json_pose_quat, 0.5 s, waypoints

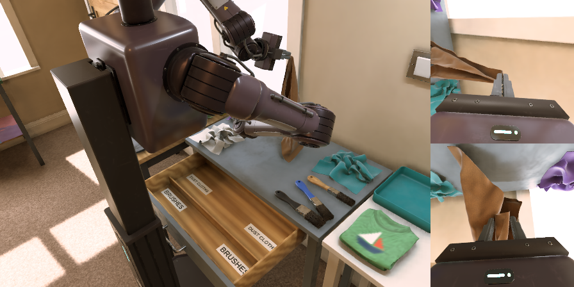R 535 22 958, 86 0 -50, 0 100 0, 36. L 558 9 1199, 91 0 -41, 41 0 91, 2. Base. Camera -241 -683 1613, 45 67 -59, 78 -61 -10
{"right": {"position": [0.535, 0.022, 0.958], "rotation": [0.499, 0.000, 0.867, 0.000], "gripper": 0.036}, "left": {"position": [0.558, 0.009, 1.199], "rotation": [0.387, 0.594, 0.592, 0.384], "gripper": 0.002}, "base": [0.000, 0.000, 0.000]}

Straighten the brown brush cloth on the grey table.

{"right": {"position": [0.536, 0.022, 0.958], "rotation": [0.502, 0.000, 0.865, 0.000], "gripper": 0.031}, "left": {"rotation": [0.387, 0.594, 0.591, 0.384], "gripper": 0.003}}
